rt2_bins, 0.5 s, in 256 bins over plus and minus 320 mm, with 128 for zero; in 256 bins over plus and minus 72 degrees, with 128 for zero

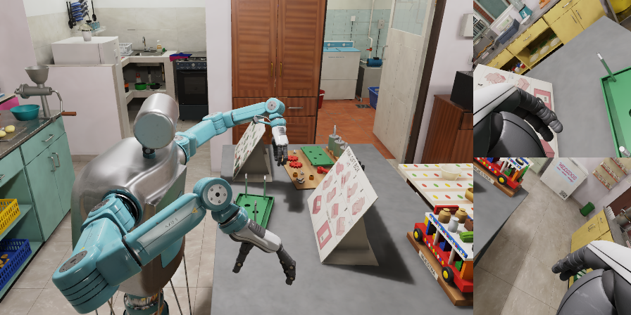R 493 -330 282, 0 0 -100, 100 0 0, 96, tips 15 -12 123, 21 106 124, 4 106 125. L 444 423 213, -1 -1 -100, -48 88 -1, 34, tips 15 -23 125, 24 -71 125, 6 -71 125. Base. Camera 582 -984 854, -20 89 -41, 98 22 -1

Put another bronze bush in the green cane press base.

0 128 128 128 128 128 128 0 128 128 128 128 128 128 128 128 128 147 158 120 128 128 184 164 128 128 128 128 128 128 128 128 128 128 128 128
